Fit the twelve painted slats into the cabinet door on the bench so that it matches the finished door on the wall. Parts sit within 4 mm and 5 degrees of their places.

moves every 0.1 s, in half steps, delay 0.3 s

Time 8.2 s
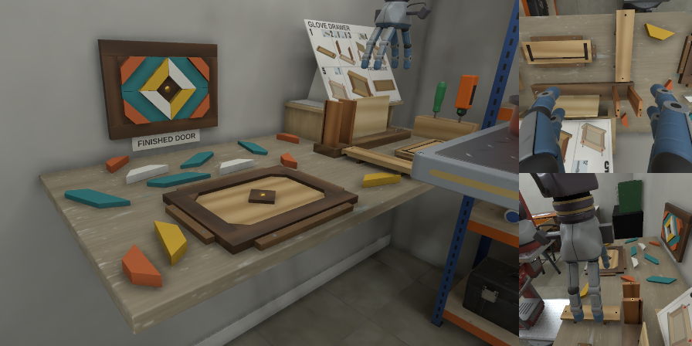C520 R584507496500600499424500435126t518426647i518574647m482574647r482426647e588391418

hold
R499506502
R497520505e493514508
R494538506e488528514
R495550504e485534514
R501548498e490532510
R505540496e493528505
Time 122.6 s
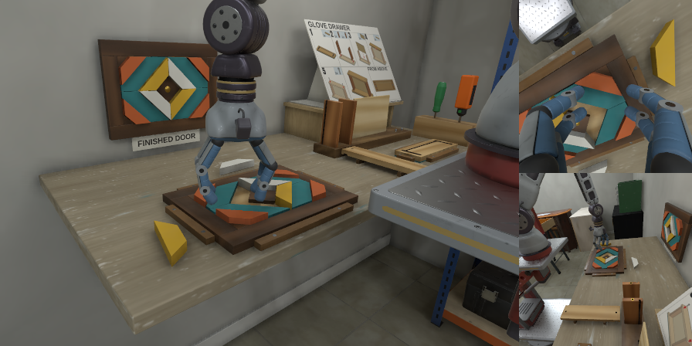C520 R489556384500600500403500475060t518462647i518538647m482538647r482462647e518404375

R453518457499486502500
R477518480499492502500
R491516492
R498510499
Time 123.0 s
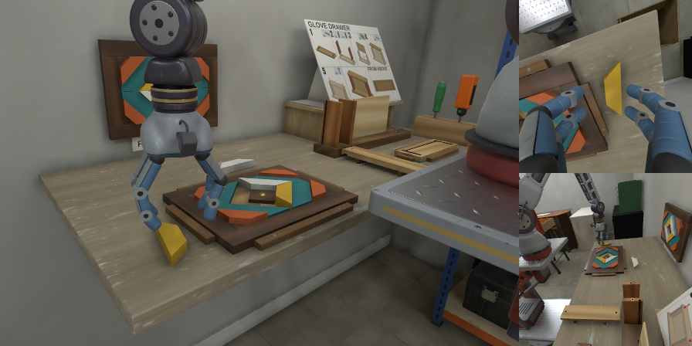C520 R471558368501600500409501458060t518462647i518538647m482538647r482462647e510409363

R498508499
R500502500
hold
hold
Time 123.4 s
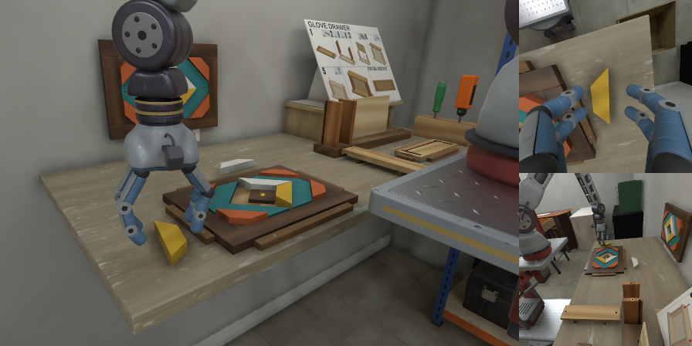C520 R468561365500600500411500455060t518462647i518538647m482538647r482462647e507412361

hold
R501500503t500502500i500498500m500498500r500502500
R502500508500498500500t500505500i500495500m500495500r500505500
R503500511
R505500512500496500500t500505500i500495500m500495500r500505500
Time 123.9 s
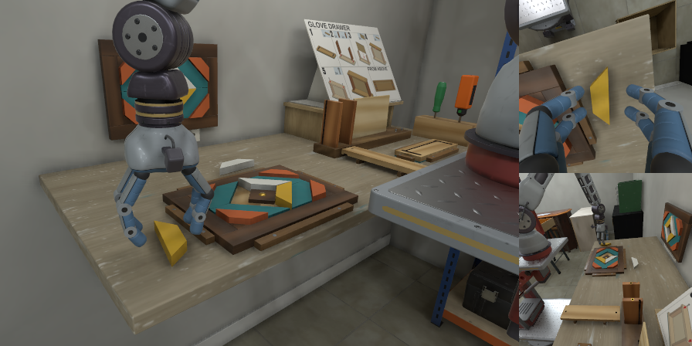C520 R468561365500600500411500455060t518462647i518538647m482538647r482462647e507412361

R502500508t500505500i500495500m500495500r500505500
Rt500502499i500496499m500496499
Rt500506499i500491498m500491498r500509498
Rt500501500i500498500m500499500r500502500
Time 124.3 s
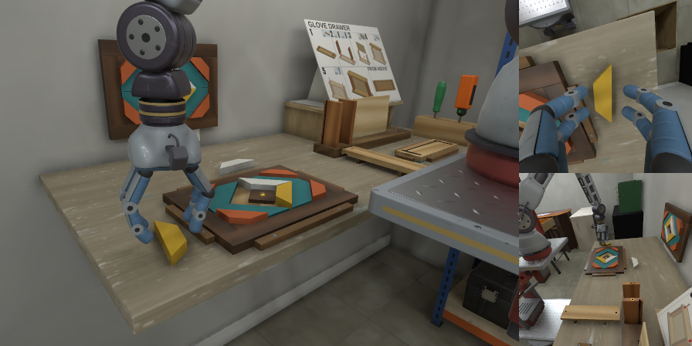C520 R468561367500600500412500453050t518467647i518533647m482533647r482467647e507412363

Rt500504500i500495500m500495500r500505499
Rt500499501i500502501m500503501r500498501
hold
hold
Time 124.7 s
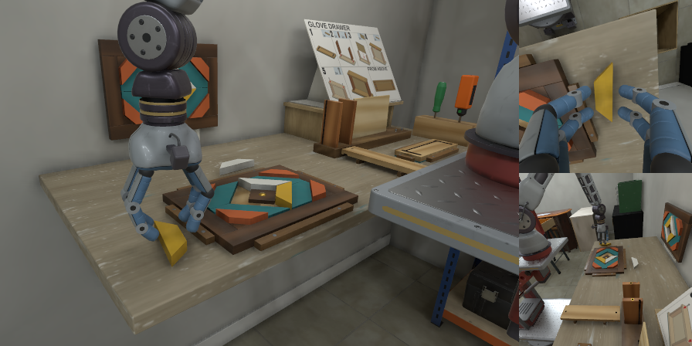C520 R468561367500600500412500453038t518472646i518527646m482527646r482473646e507412363

R503506502t500499500
R505512503i500501500r500499500
R503516502
R500516500
R500514500
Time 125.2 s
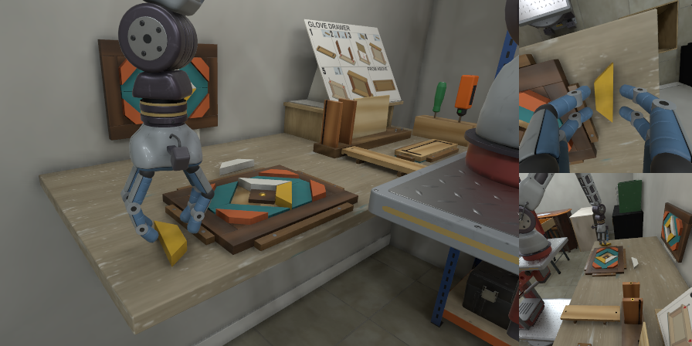C520 R469562367500600500412500453041t518471647i518529647m482529647r482472647e507412363

R500512500
hold
hold
hold
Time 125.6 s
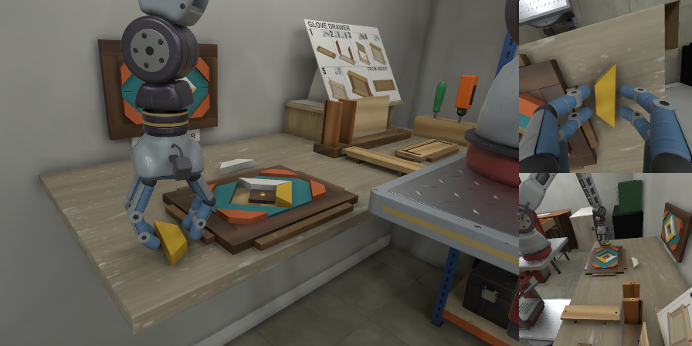C520 R469565368500600500412500453042t518471647i518529647m482529647r482471647e505415364

R500502500t500502500i500498500m500498500r500502500
Rt500505500i500495500m500495500r500505500
R500502500t500505500
Rt500505500i500495500m500495500r500505500
Rt500505500i500495500m500495500r500505500
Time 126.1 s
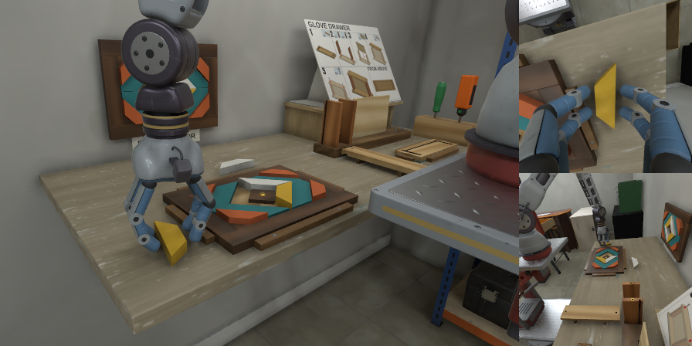C520 R469566368500600500412500453042t518471647i518529647m482529647r482471647e505415364

Rt500505500i500495500m500495500r500505500
R500492500t500505500i500495500m500495500r500505500
R500482500t500502499i500497499m500498499r500503499
R500468500t500506498i500491497m500492497r500508497
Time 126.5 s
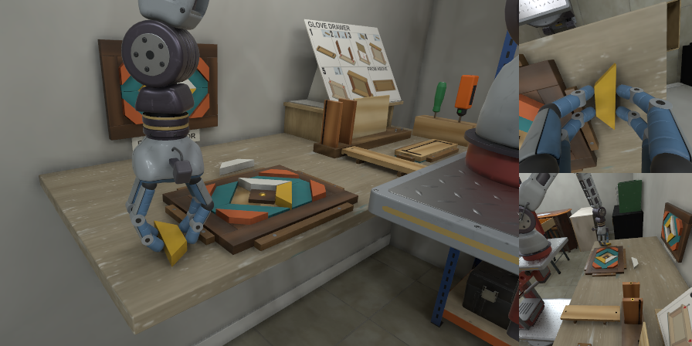C520 R469566368500600500412500453030t518477647i518523647m482523647r482477647e505415364

R501460503500502500500t500510496i500486495m500486495r500514495
R507458511500506500500t500511496i500484495m500484495r500515495
R517464526500510500500i500485495m500485495
R530476552500518500500
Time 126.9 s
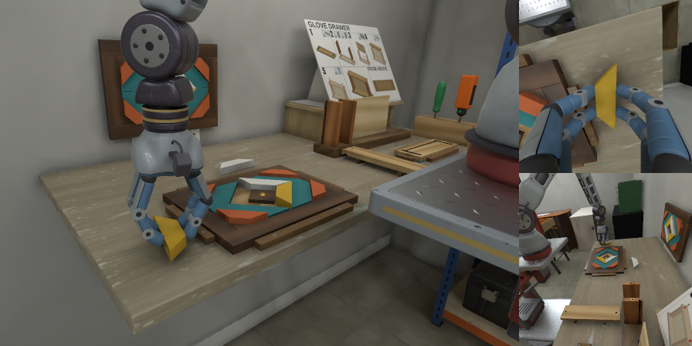C520 R469561368500600500412500453027t518479647i518522647m482521646r482479646e508411363

R543488578501528498500
R554498598499536497500
R559500606498540499500
R563500608500542500500
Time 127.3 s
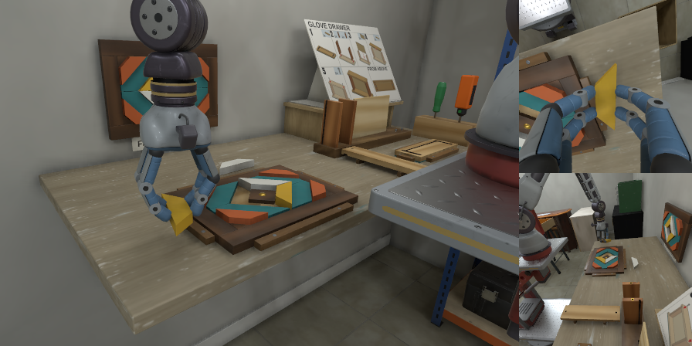C520 R472555373499600500409499459025t518480646i518521646m482521646r482479646e513407366

R560500604500542500500
R553502593501536498500
R541504577501528498500
R528506548503518499500
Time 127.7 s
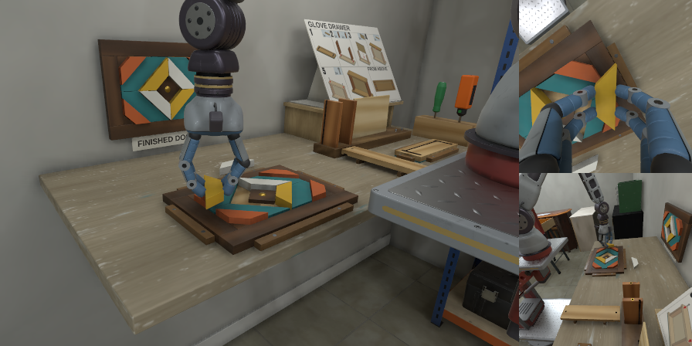C520 R484555393500600499401500485025t518480646i518521646m482521646r482479646e518405380

R515506527502510501500
R505504507500504500500
R501504503
hold
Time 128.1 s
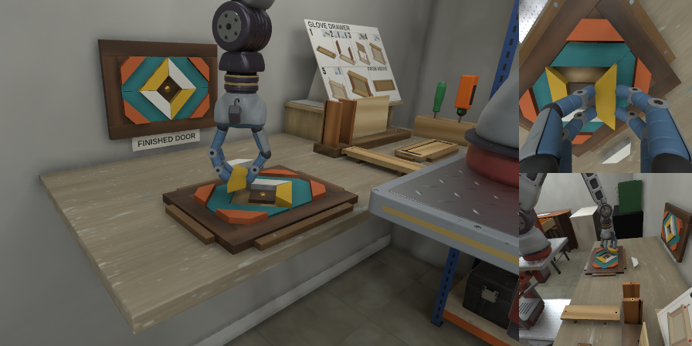C520 R493556409500600499400500506025t518480646i518521646m482521646r482479646e523405391

R500502500
hold
hold
hold
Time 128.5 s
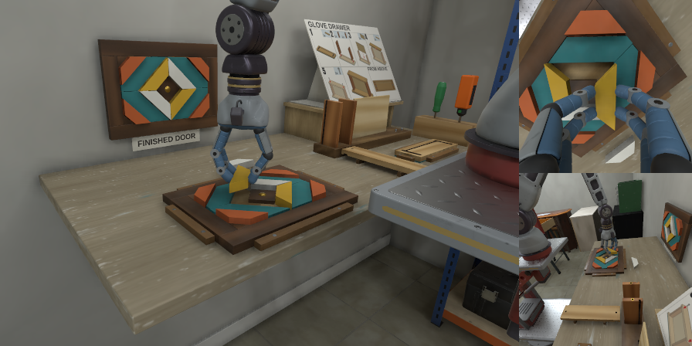C520 R493557410500600499400500507025t518480646i518521646m482521646r482479646e523406392

R500506500502500501500
R498514499503500502500
R498518499
R500516500
R502512501
R502508501
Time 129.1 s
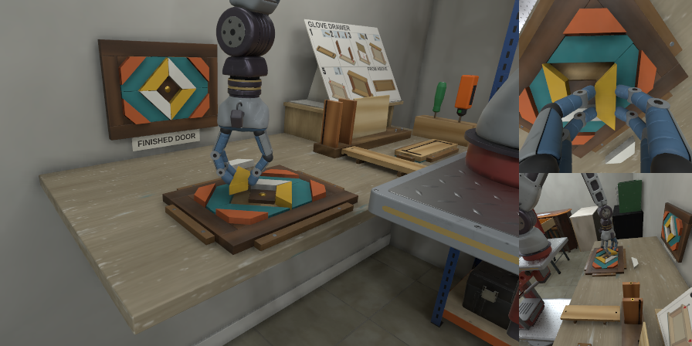C520 R493558409500600500400500507025t518480646i518521646m482521646r482479646e522407392

R503508499
R503508499
R500506500
hold
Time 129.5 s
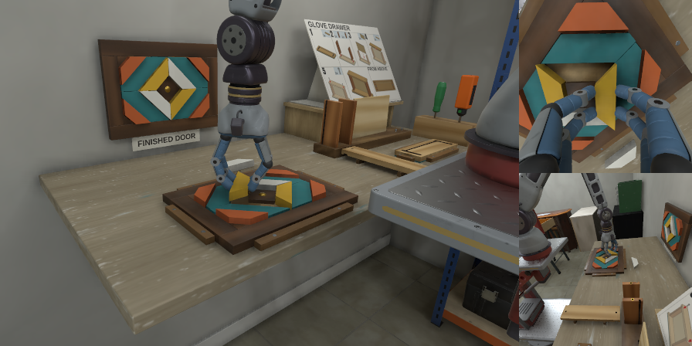C520 R493561409499600501400499507025t518480646i518521646m482521646r482479646e521408393

R497504501
R498508499
hold
R500504500
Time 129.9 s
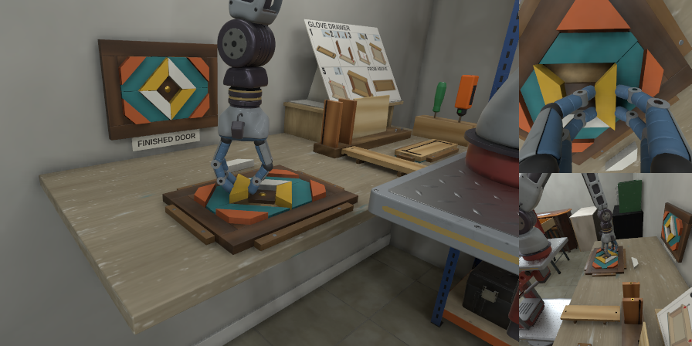C520 R493562410499600501400499507025t518480646i518521646m482521646r482479646e520409393

hold
hold
hold
Rt500508497i500489496m500489496r500511496
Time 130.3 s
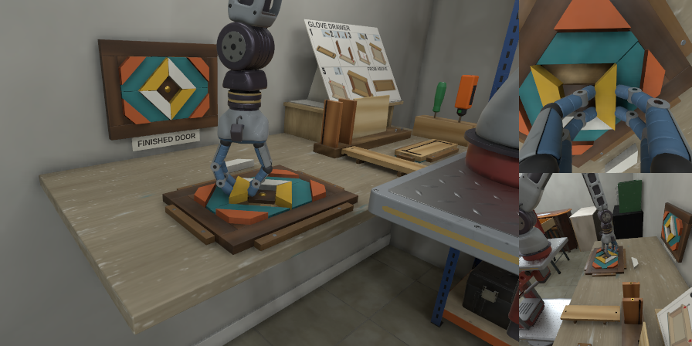C520 R493563409499600501400499507025t518480646i518521646m482521646r482479646e519410394

Rt500503499i500496499m500496499r500504499
Rt500499500i500501500m500501500r500499500
hold
Rt500499500i500501500m500501500r500499500
Rt500499500r500499500
Rt500497500i500503500m500502500r500497500
Rm500502500
Ri500502500
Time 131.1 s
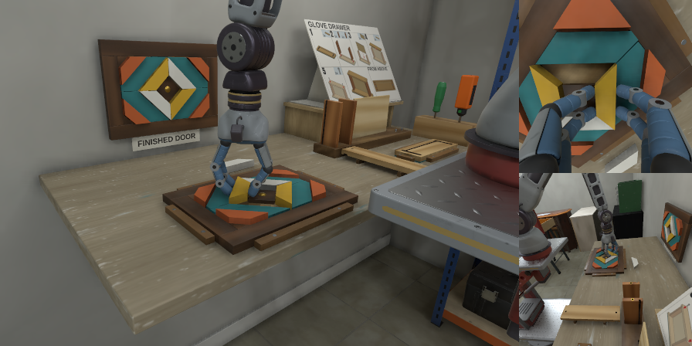C520 R493563409499600501400499507029t518478647i518523647m482523646r482478647e519410394

hold
Ri500499500
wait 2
R500494500t500497500i500503500m500503500r500497500
R500486500t500493500i500507500m500507500r500493500
R500478500t500490500i500510500m500510500r500490500
R500474504500502500500t500489500i500511500m500511500r500489500
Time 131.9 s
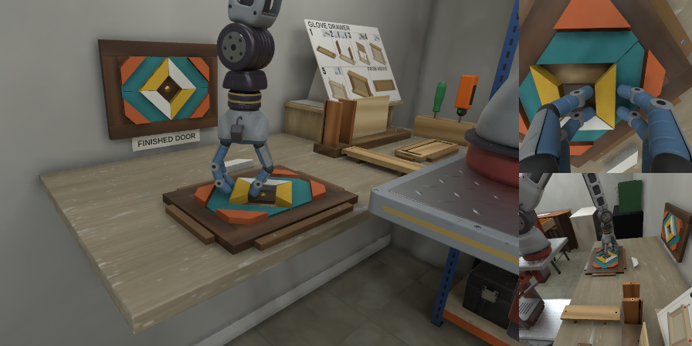C520 R493563409499600501400499507034t518475647i518525647m482525647r482475647e519410394

R498474520500510500500
R494478543500518500500t500496500
R489486575500532500500
R485494602500544500500
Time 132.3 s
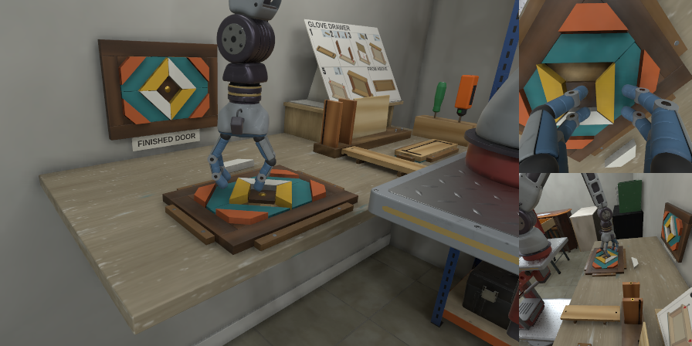C520 R493558410499600501400499508055t518464647i518535647m482535647r482465647e522407393

R480500622498554499500
R479502629498556499500
R480504627500556500500
R483508617502552501500
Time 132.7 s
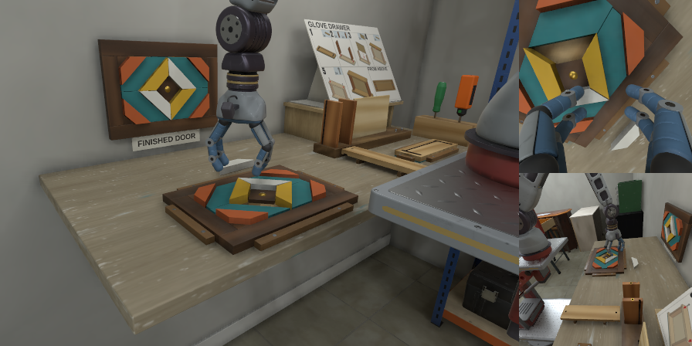C520 R491556423499600501404499528060t518462647i518538647m482538647r482462647e525408398

R487514591500540500500
R490518561500526500500
R494518531502514501500
R497516512
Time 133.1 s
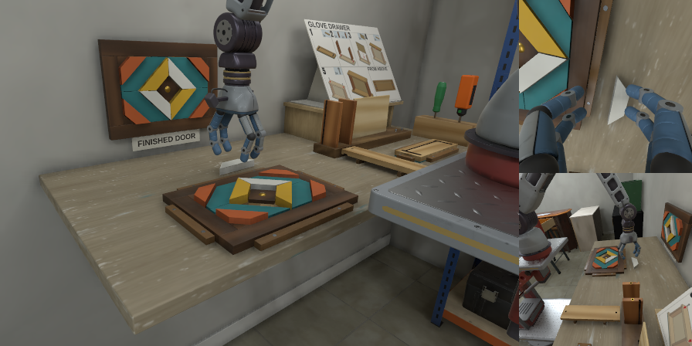C520 R487557448500600500421500562060t518462647i518538647m482538647r482462647e526416411

R499512502
hold
hold
R500500500
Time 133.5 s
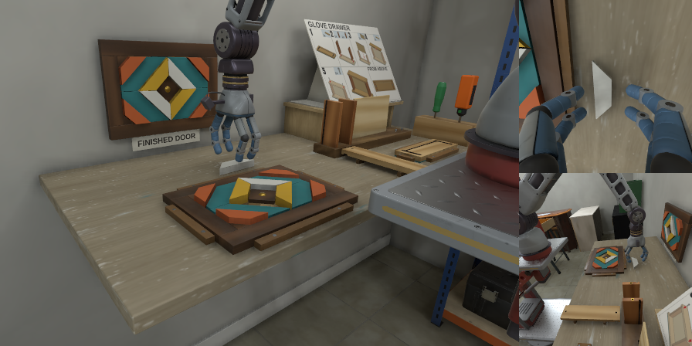C520 R486560456500600500430500571060t518462647i518538647m482538647r482462647e525421416

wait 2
R500506496t500504500i500496500m500497500r500504500
R501514494t500505500i500495500m500495500r500505500
R502520492t500505500i500495500r500505500
R501520494500502500500t500505500i500495500m500495500r500505500
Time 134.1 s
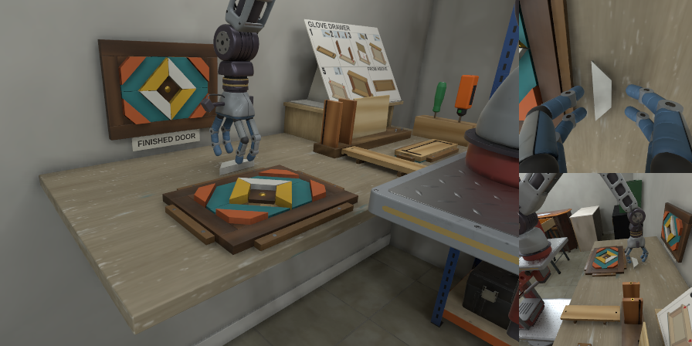C520 R486561456500600500430500571060t518462647i518538647m482538647r482462647e525422417

R500514496t500505500i500495500m500495500r500505500
R498510499t500505500i500495500m500495500r500505500
R500506500t500505500i500495500m500495500r500505500
Rt500505500i500495500m500495500r500505500
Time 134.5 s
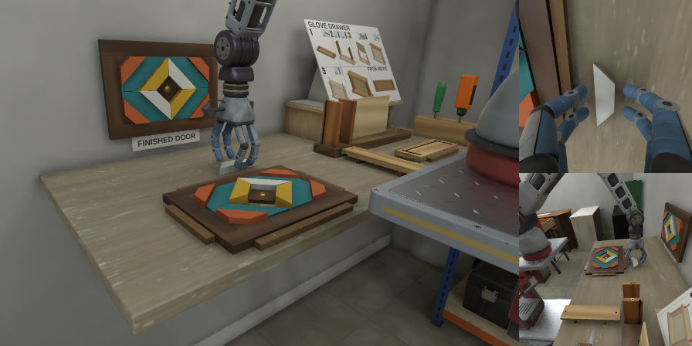C520 R486564455500600500430500571050t518467647i518533647m482533647r482467647e524423417

Rt500505500i500495500m500495500r500505500
Rt500505500i500495500m500495500r500505500
Rt500505500i500495500m500495500r500505500
R500498500t500505500i500495500m500495500r500505500
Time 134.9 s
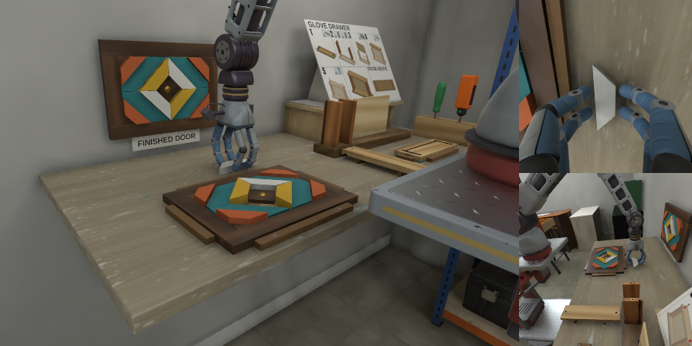C520 R486566455500600500430500572038t518473647i518527647m482528647r482472647e523424417

R500492500t500505500i500495500m500495500r500505500
R500482500t500501500i500498500m500499500r500501500
R500468500t500505498i500492498m500493498r500506498
R501458498t500509496i500486495m500488495r500512495
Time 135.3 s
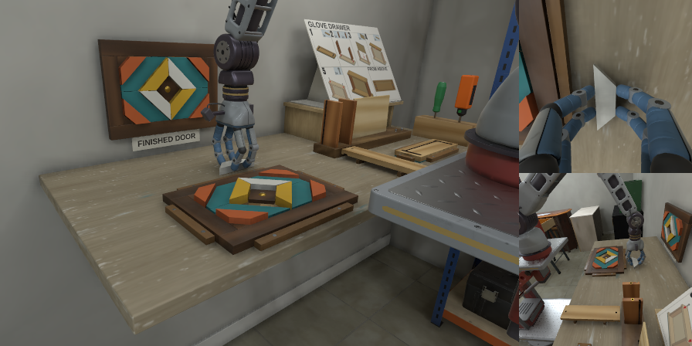C520 R486566455500600500430500572028t518479647i518523647m482522647r482478647e523424417

R504458486498504499500t500512495i500483493m500484494r500516494
R507464472498512499500t500511496r500515495
R516476444500524500500i500484494
R524488419500536500500
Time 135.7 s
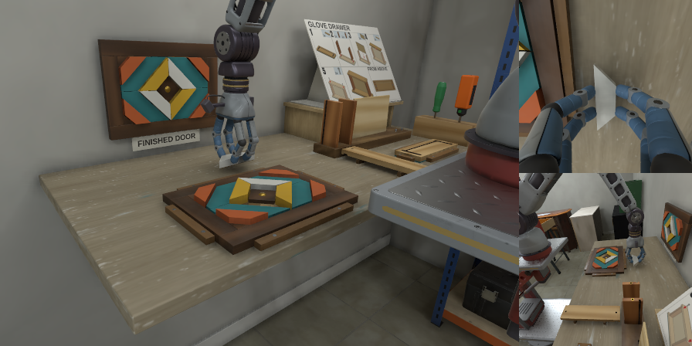C520 R486559455500600500430500572026t518480647i518522647m482521646r482479646e526419415

R531498398500544500500
R533500390498548499500
R534500386498548499500
R534500386498550499500
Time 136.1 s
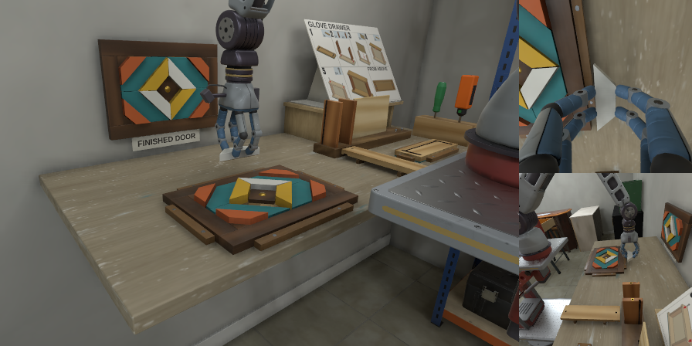C520 R489555445500600500442500581025t518480646i518521646m482521646r482479646e527413409

R535500384500550500500
R533502387500548500500
R529502401498542499500
R524504422497536501500
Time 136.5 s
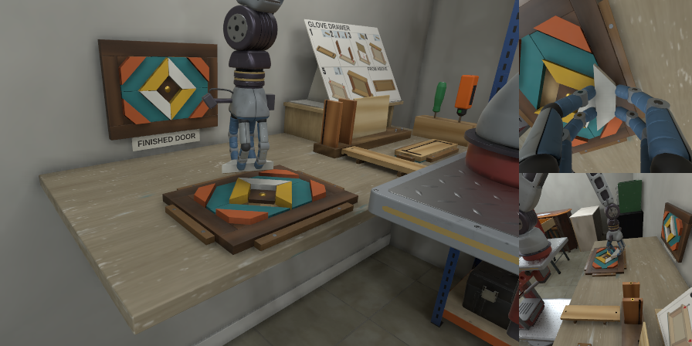C520 R495555422500600500472500596025t518480646i518521646m482521646r482479646e527406399

R516504449499524502500
R507506472500512500500
R502506489
hold
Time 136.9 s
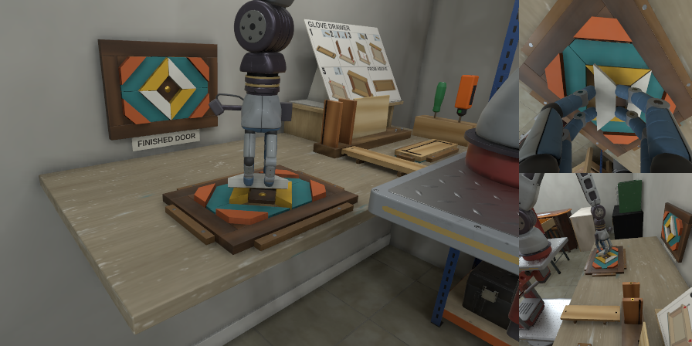C520 R502555402500600500501500600025t518480646i518521646m482521646r482479646e526402388

R500502500
hold
hold
hold
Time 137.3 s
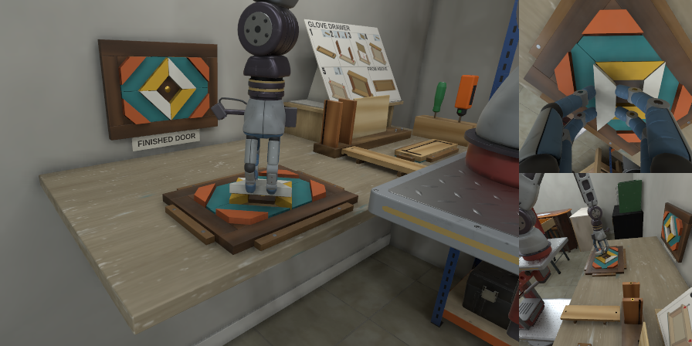C520 R502556399500600500507500600025t518480646i518521646m482521646r482479646e525402387

hold
R501508498
R500516496
R500518496
R501514498
R501512503
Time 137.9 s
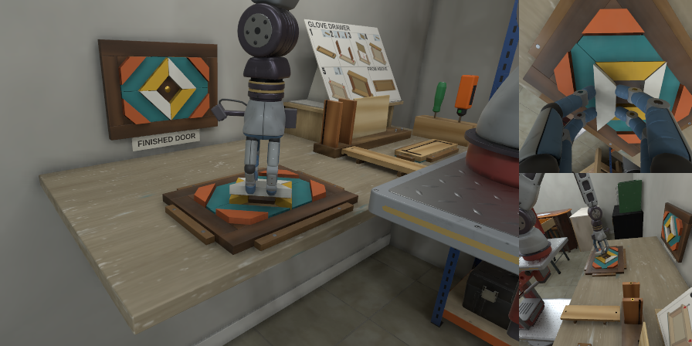C520 R503558398500600500507500600025t518480646i518521646m482521646r482479646e523404387

R500510504
R501508503
R500508500
hold
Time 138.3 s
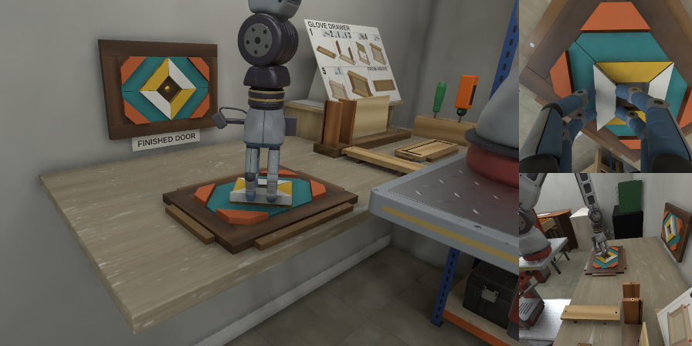C520 R503560398500600500507500600025t518480646i518521646m482521646r482479646e522405388

R498502499
R499504497
R500508500
hold
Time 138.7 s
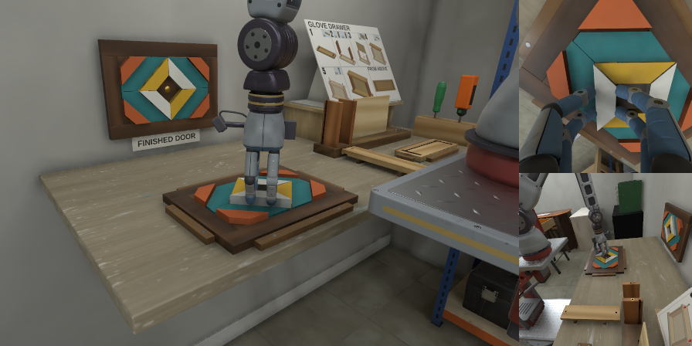C520 R503562398500600500507500600025t518480646i518521646m482521646r482479646e521406389

R500504500
hold
hold
hold
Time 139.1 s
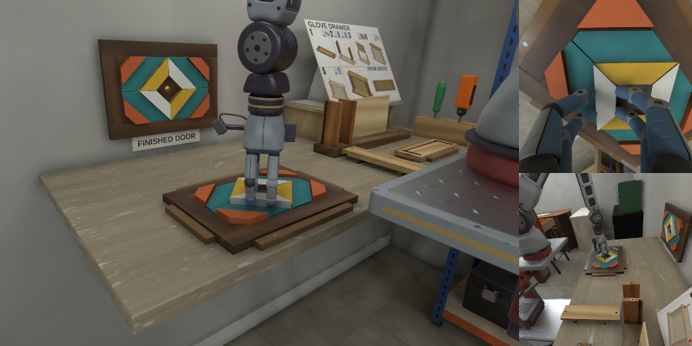C520 R503563398500600500507500600025t518480646i518521646m482521646r482479646e520407389

Rt500505498i500492498m500493498r500507498
Rt500501500i500499500m500499500r500501500
Rt500499500i500501500m500501500r500499500
hold
Rt500499500i500501500m500501500r500499500
Rt500499500r500499500
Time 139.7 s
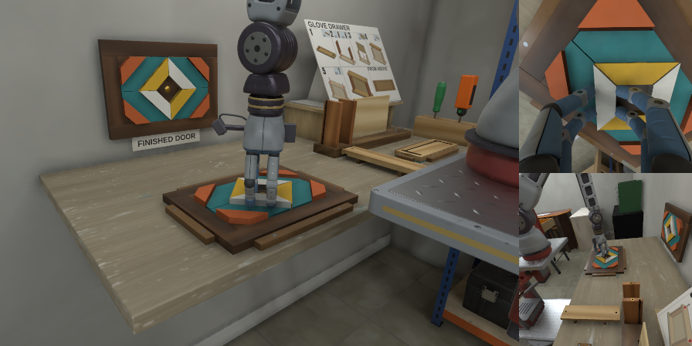C520 R503563398500600500507500600027t518479647i518522647m482522647r482479646e520407389

Rt500497500i500503500m500503500r500497500
Rr500496500
Ri500501500
Rm500501500r500499500
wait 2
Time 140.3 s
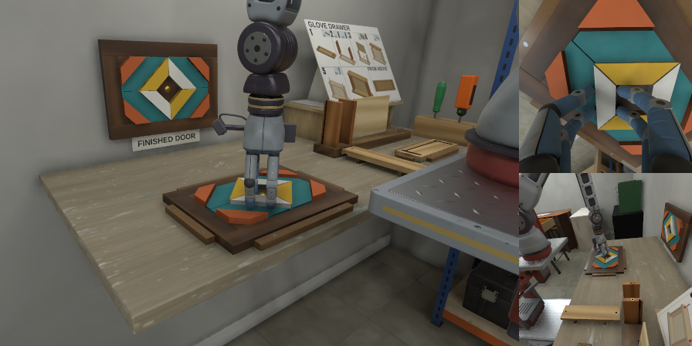C520 R503563398500600500507500600034t518476647i518526647m482525647r482476646e520407389

R500468500t500497500i500503500m500503500r500497500
R500430500t500493500i500507500m500507500r500492500
R502384501t500490500i500510500m500510500r500489500
R500360504t500489500i500511500m500512500r500488500
R496358514t500488500i500512500m500512500r500488500
R491380527t500491500
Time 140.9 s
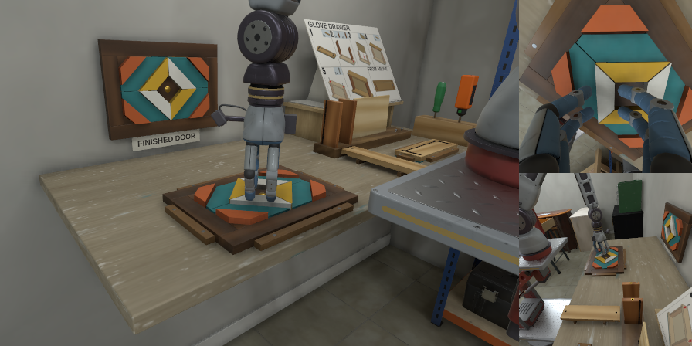C520 R502557398500600500507500600039t518473647i518527647m482528647r482472646e524402387

R488428544i500506500
R485468549
R489496540
R494500522
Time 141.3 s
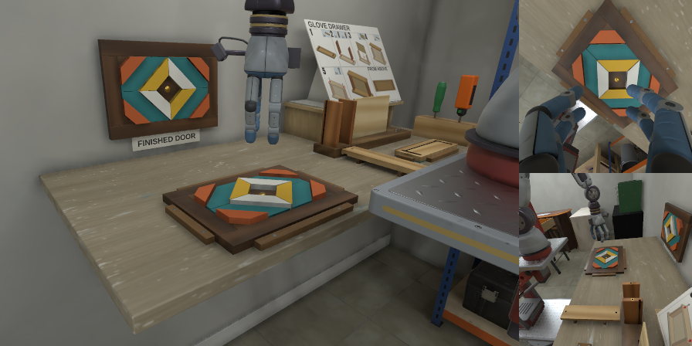C520 R502530401500600500507500600065t518459647i518540647m482541647r482459646e546387377

R497500510
hold
hold
hold
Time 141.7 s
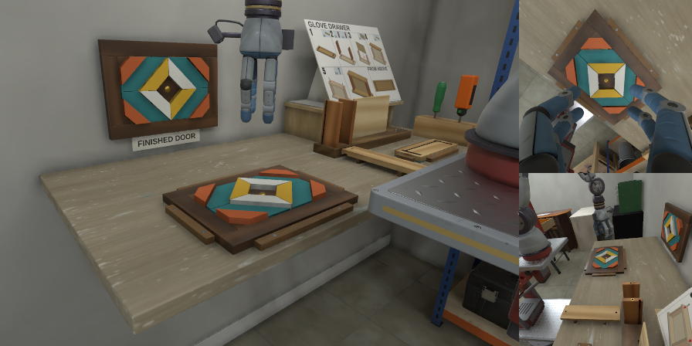C520 R500526409500600500507500600070t518457647i518543647m482543647r482457646e547387379

hold
hold
hold
hold
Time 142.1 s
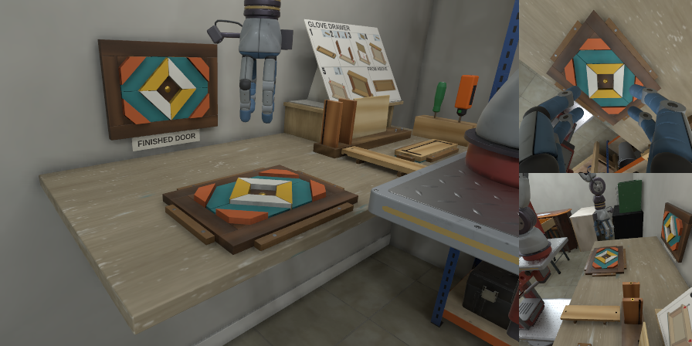C520 R500526409500600500507500600070t518457647i518543647m482543647r482457646e547387379

hold
hold
hold
hold
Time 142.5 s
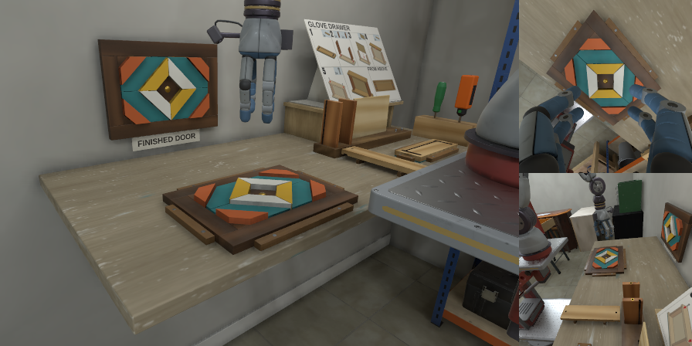C520 R500526409500600500507500600070t518457647i518543647m482543647r482457646e547387379

done
